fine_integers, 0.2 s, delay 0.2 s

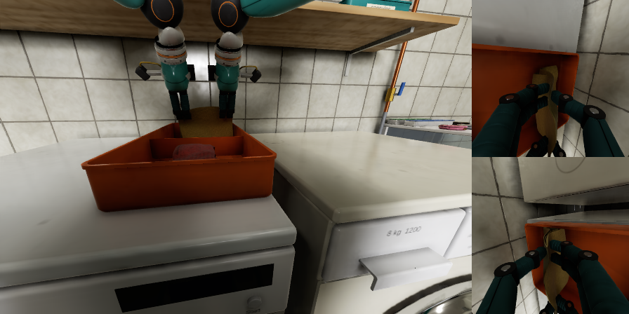R 685 -70 101, 61 -1 -79, -79 2 -61, 3, tips 0 -14 147, 12 6 147, -12 7 147. L 684 48 100, 61 -1 -79, 79 0 61, 0, tips 0 8 143, 12 -8 146, -12 -8 146. Base. Head -10 18. Camera 189 -16 118, 94 -16 -31, -17 -99 0
68508,-6980,10080,-18252,18578,-6342,342,0,-1425,14666,1152,601,14723,-1152,652,14713,68372,4850,9988,18363,18381,6186,0,0,816,14307,1152,-795,14600,-1152,-811,14560,0,0,0,-1730,3132

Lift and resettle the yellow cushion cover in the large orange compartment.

66977,-6733,8296,-19050,19394,-5296,0,0,1741,12866,1151,-1833,13364,-1151,-1675,13407,66758,5068,8196,19191,19217,5069,0,0,-1439,12967,1151,1204,13567,-1151,1069,13548,-12,24,1,-1727,3125
